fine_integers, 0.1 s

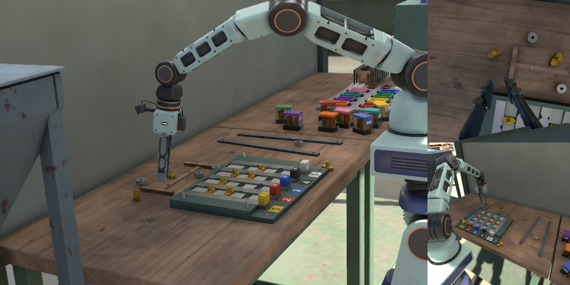R 654 244 961, 15 6 -99, 40 -92 0, 30. Base. Camera -335 1634 1539, 49 -83 -28, -87 -49 -6
65371,24436,96140,-30342,-6277,-2476,2978,0,0,0

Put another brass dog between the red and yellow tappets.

69342,25966,96003,-31078,-1116,-3644,2980,-4,-1,0
